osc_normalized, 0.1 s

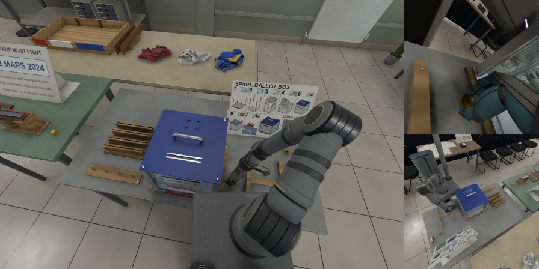R 272 9 30, -1 1 -100, -50 87 1, 21, tips 13 23 104, 18 58 105, 3 56 105. Base. Head 0 56. Camera 11 158 819, 56 0 -83, 0 -100 0

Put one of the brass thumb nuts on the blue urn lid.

[0.000, -0.003, 0.062, 0.000, 0.000, 0.000, 0.85, 0.000, 0.000, 0.000, 0.000, 0.000, 0.000, 0.000, 0.000, 0.000, 0.000, 0.000, 0.000, 0.000, 0.000]
